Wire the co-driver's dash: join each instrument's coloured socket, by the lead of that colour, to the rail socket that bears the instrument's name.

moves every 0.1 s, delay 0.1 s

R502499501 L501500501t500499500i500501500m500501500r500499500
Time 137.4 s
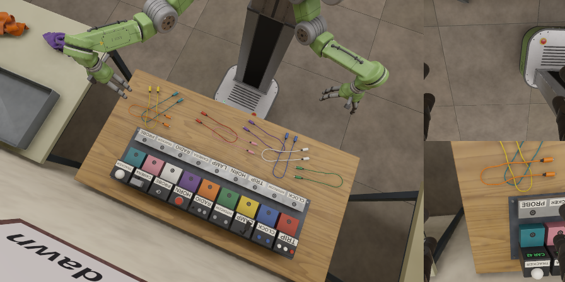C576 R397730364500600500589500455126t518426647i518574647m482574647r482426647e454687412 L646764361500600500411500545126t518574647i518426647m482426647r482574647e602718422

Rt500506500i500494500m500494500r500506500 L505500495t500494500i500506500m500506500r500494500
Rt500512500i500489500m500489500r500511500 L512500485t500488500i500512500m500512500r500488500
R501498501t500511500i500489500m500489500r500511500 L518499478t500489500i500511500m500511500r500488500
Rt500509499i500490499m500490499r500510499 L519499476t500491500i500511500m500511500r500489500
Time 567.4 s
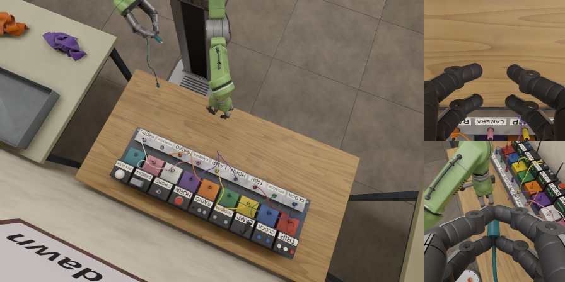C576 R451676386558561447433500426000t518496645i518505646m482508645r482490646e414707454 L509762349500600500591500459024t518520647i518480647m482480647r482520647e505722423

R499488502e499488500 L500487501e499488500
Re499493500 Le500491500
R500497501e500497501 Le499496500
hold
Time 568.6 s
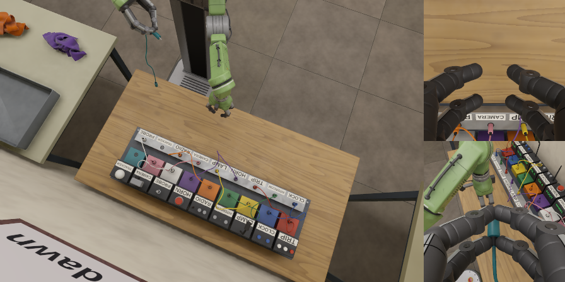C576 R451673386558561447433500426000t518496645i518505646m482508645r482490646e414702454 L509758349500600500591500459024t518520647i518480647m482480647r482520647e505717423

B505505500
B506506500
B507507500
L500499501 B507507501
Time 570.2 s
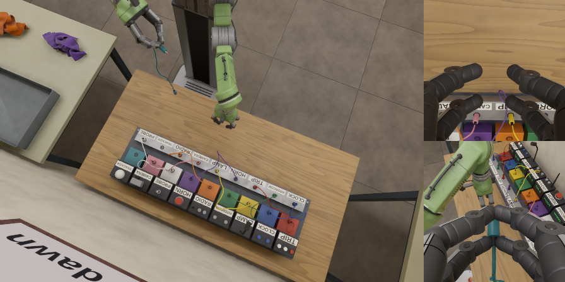C576 R456673373558562447433500426000t518496645i518505646m482508645r482490646e419702442 L514758336500600500591500459024t518520647i518480647m482480647r482520647e511717410

B501501500
B502502500
B503503500
B504504500
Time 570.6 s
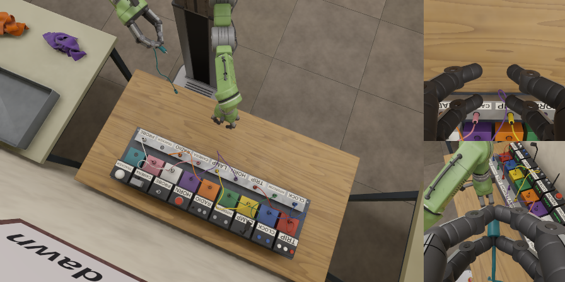C576 R456673372559561447433500426000t518496645i518505646m482508645r482490646e420702441 L514758335500600500591500459024t518520647i518480647m482480647r482520647e511717409

B505505501
B506506501
B506507500
B507508500
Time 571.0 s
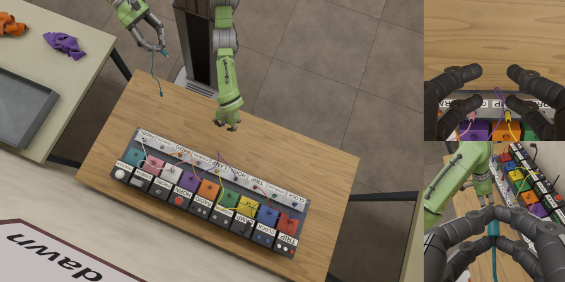C576 R458673369559562447433500426000t518496645i518505646m482508645r482490646e421702438 L516758332500600500591500459024t518520647i518480647m482480647r482520647e512717407

R500499502 B507508500
B508508500
B507507500
B507507501
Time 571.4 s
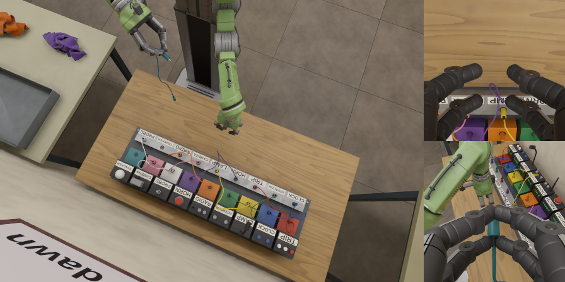C576 R460673365559562447433500426000t518496645i518505646m482508645r482490646e422702434 L517758328500600500591500459024t518520647i518480647m482480647r482520647e514717403

B507507501
B507507500
B506506500
B505505500
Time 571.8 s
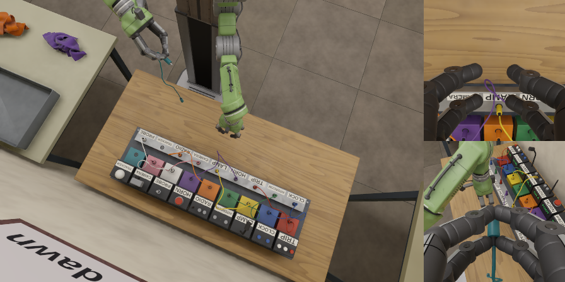C576 R461673361559562447433500426000t518496645i518505646m482508645r482490646e424702430 L519758325500600500591500459024t518520647i518480647m482480647r482520647e515717399

B504504500
hold
B501502500
hold
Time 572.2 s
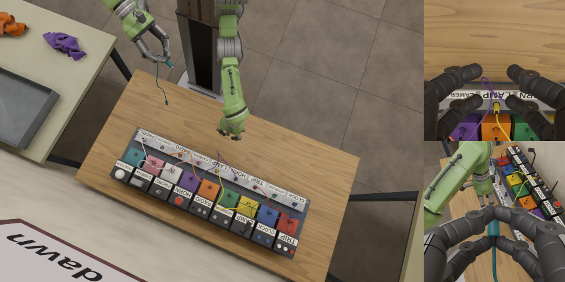C576 R462673359559562447433500426000t518496645i518505646m482508645r482490646e425702428 L520758322500600500591500459024t518520647i518480647m482480647r482520647e516717397

B501501500
B502501500
B503503500
B504504500
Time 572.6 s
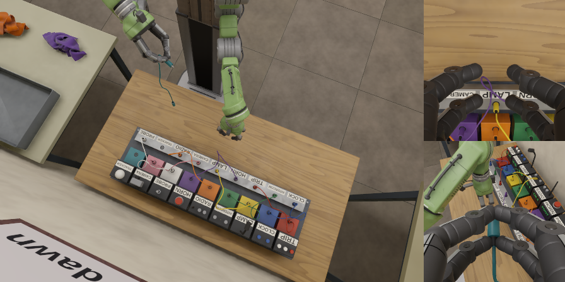C576 R462672359559561447433500426000t518496645i518505646m482508645r482490646e425702428 L520758322500600500591500459024t518520647i518480647m482480647r482520647e516717396

B505505501
B506506501
B507507500
B507508500
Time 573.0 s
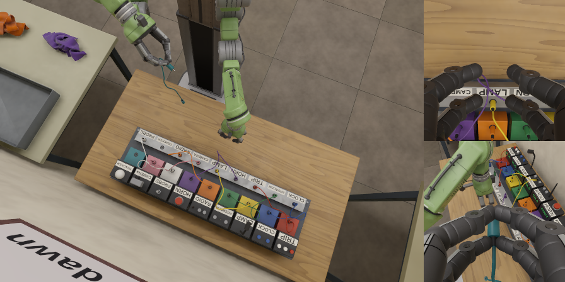C576 R463673356559561447433500425000t518496645i518505646m482508645r482490646e426702425 L521758319500600500591500460024t518520647i518480647m482480647r482520647e518717394

B508508500
B508508500
B508507500
B507507501
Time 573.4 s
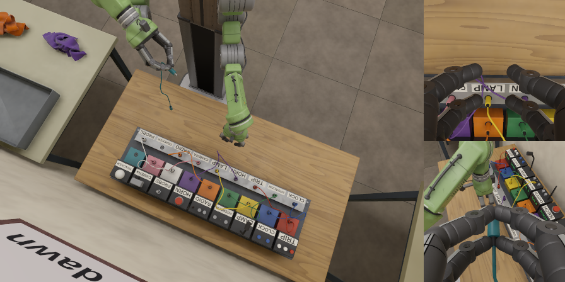C576 R465673352559562447433500425000t518496645i518505646m482508645r482490646e428702421 L523758315500600500591500459024t518520647i518480647m482480647r482520647e519717389

B507507501
B506507500
B505506500
B505505500
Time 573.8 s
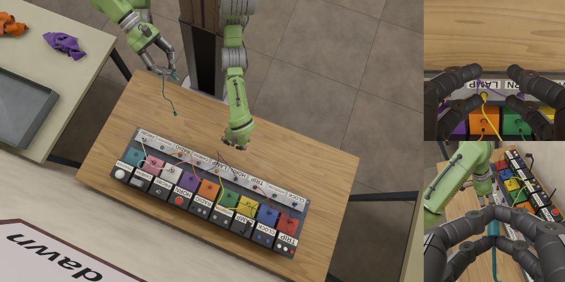C576 R467673348559562447433500425000t518496645i518505646m482508645r482490646e429702417 L525758311500600500591500460024t518520647i518480647m482480647r482520647e521717386

B504504500
B503503500
hold
hold
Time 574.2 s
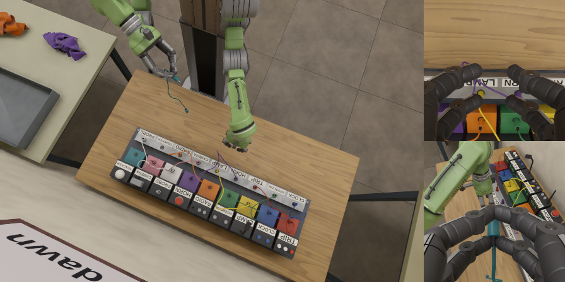C576 R468673346559562448433500425000t518496645i518505646m482508645r482490646e430702415 L526758309500600500591500460024t518520647i518480647m482480647r482520647e522717384

B501501500
B503503500
B504504500
B505505500
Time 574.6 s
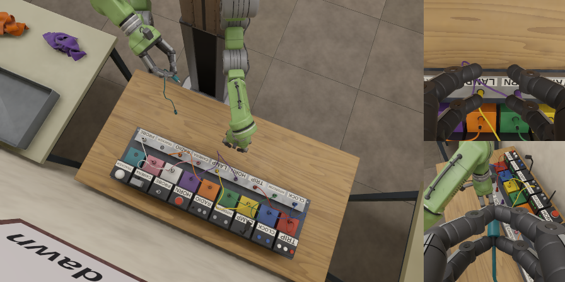C576 R468672346559561447434500425000t518496645i518505646m482508645r482490646e431702414 L526758309500600500592500460024t518520647i518480647m482480647r482520647e522717383

B506506500
B507507500
B507508501
B507508501
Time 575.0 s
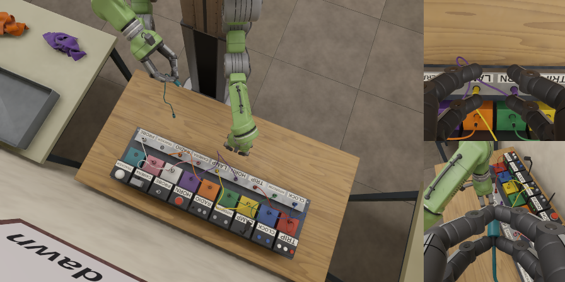C576 R469673342559562448433500425000t518496645i518505646m482508645r482490646e432702411 L527758305500600500592500460024t518520647i518480647m482480647r482520647e523717380

B507507500
B507506500
B506505500
B504505500
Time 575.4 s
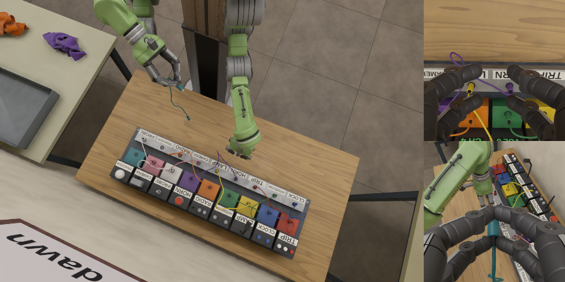C576 R471673338559562448434500425000t518496645i518505646m482508645r482490646e434702407 L529758302500600500592500460024t518520647i518480647m482480647r482520647e525717376

B503503500
hold
hold
hold
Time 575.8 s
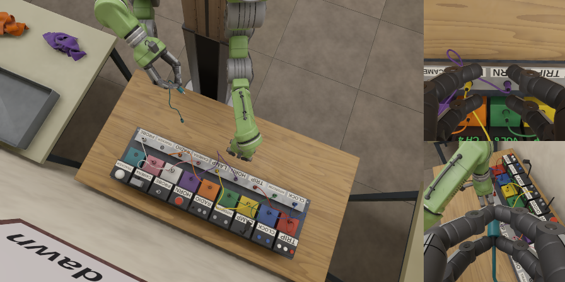C576 R472673336559562448434500425000t518496645i518505646m482508645r482490646e434702405 L530758300500600500592500460024t518520647i518480647m482480647r482520647e526717374

hold
hold
hold
hold
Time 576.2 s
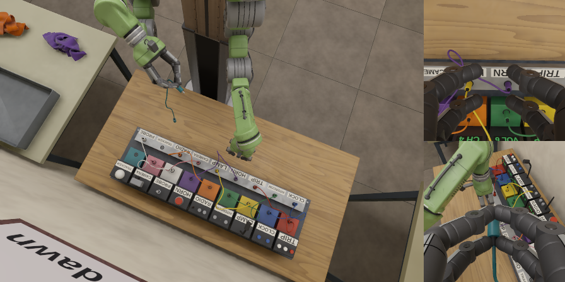C576 R471673337559561448434500425000t518496645i518505646m482508645r482490646e434702405 L530758300500600500592500460024t518520647i518480647m482480647r482520647e526717374

hold
hold
hold
hold
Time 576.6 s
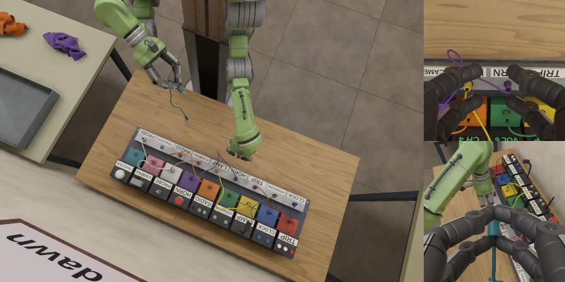C576 R472673337559562448434500425000t518496645i518505646m482508645r482490646e434702405 L530758300500600500592500460024t518520647i518480647m482480647r482520647e526717374

hold
hold
hold
hold
